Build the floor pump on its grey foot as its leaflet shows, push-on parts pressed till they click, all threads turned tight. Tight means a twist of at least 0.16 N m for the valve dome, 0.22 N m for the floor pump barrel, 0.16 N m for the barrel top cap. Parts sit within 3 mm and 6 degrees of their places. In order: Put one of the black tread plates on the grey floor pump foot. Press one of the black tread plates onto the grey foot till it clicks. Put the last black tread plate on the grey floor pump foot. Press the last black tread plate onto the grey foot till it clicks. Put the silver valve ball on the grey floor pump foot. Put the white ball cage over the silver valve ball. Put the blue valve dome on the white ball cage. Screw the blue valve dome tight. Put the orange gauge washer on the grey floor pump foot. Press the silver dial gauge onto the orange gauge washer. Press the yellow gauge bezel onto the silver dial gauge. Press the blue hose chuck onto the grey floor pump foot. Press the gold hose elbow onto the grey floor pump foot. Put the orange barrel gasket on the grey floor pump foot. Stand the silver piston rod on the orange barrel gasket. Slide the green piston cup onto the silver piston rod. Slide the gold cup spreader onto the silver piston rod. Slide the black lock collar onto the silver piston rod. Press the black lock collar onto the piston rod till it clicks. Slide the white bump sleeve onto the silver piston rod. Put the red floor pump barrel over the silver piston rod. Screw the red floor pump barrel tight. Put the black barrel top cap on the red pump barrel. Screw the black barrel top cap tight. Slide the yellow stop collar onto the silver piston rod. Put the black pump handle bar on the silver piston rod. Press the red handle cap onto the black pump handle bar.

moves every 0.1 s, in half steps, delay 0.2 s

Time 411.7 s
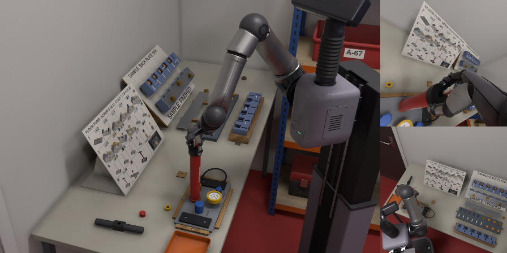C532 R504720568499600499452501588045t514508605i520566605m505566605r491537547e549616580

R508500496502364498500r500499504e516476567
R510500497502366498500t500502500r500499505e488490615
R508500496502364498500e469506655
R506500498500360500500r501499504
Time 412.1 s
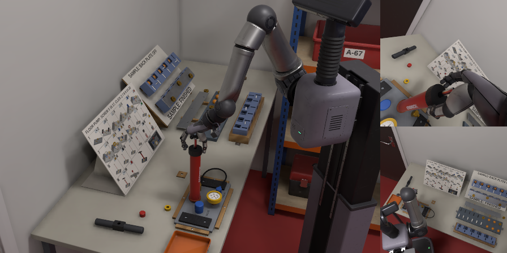C532 R504719567499600499407499537053t513505605i520571605m505571605r491535550e555611584

R504500498500354502500
R504500498500352502500
R502500500500352502500
R502500502500352502500
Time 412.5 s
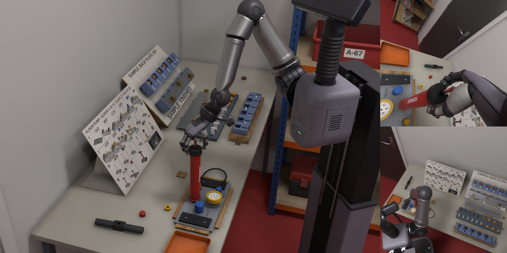C532 R504720567501600500412501453052t513507605i520571605m505571605r492534555e550613608

R502500504500350502500e464574578
R500500506500350502500
R500500504500352500500
R500500502500352500500
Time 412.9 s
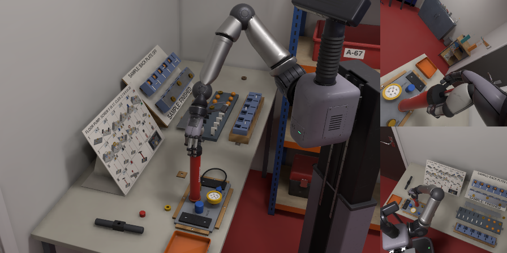C532 R505720566500600500464500407052t513507605i520571605m505571605r492534555e546623627

R500498502500352500500
R502498502500352500500i500499500m500499500
R502498500500378498500t500504500i500495500m500495500
R504498498500422498500
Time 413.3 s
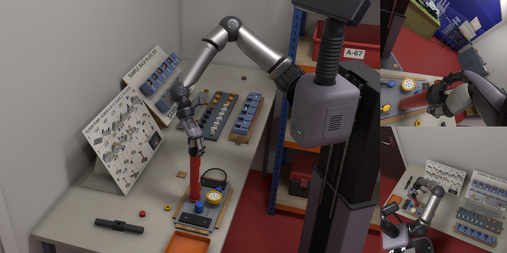C532 R504720567499600500553501415052t513507605i520571605m505571605r492534555e537634627

Rt500504500i500495500m500495500
Rt500504500i500495500m500495500
R502498500500524500500t500504500i500498500m500500499
R502500500502570500500m500498499
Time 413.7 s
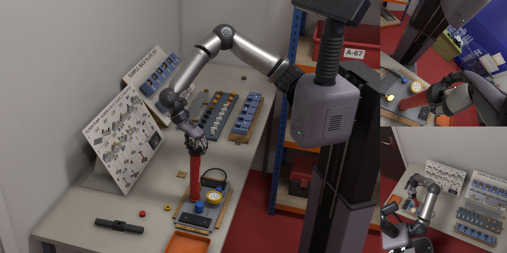C532 R504720567500600500584500446044t513510605i520567605m505567606r492534555e530638620

R502498500500610500500t500511499i499495500m500494499r500500498e545468555
R502498500500632500500t502517497i499491499m500490498
R502498498498640500500t502518497i499490499m500490498r500500497
R502498498498642500500t503519496i499489498m500488497
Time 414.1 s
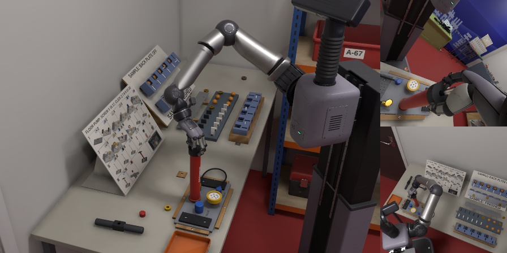C532 R504720567499600500558501419041t512512605i520566606m505566605r492534554e533636624

R502498498498644500500r500500498
R502498498500644500500r500500498
R502498500500644500500r500500498
R502498500500644500500
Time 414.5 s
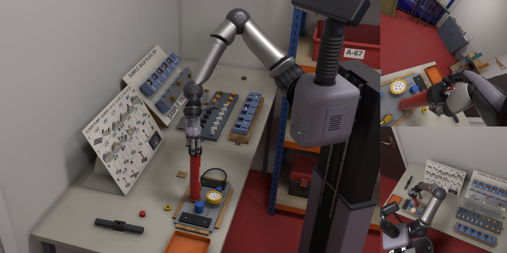C532 R504720567500600500485500401040t512512604i521564605m505565605r492534552e543628630

R502498502500644502500m500491498r500500498e526434387
R504498502502644502500
R504498502502642502500t505521496r500501498e527454335
R504498500502640502500e538468318
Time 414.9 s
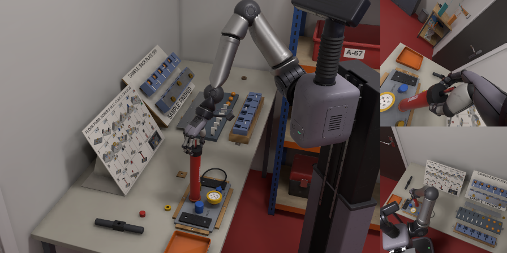C532 R504720567501600499419500442040t511512604i521564605m505564605r492534549e549617618

R502498500502636502500e537486330
R502498498502634502500m499490497r499501499e519504375
R502498498500632502500
R504498498500636500500
